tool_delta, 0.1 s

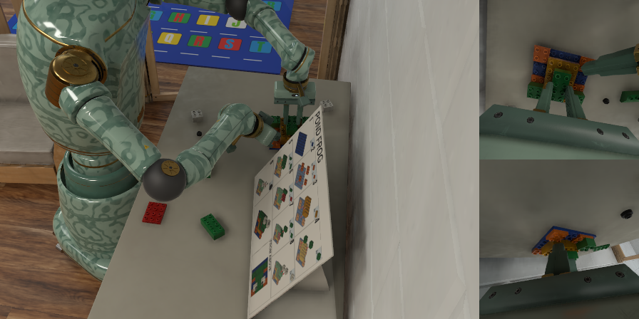R 101 1011 1084, 54 71 46, -65 0 76, 0. L 150 990 1131, 0 100 -1, -100 0 4, 25. Base. Camera 1790, 0 71 70, 100 0 0

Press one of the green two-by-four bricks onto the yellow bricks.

R503500505500500500500 L500500500500501500475 B500500500
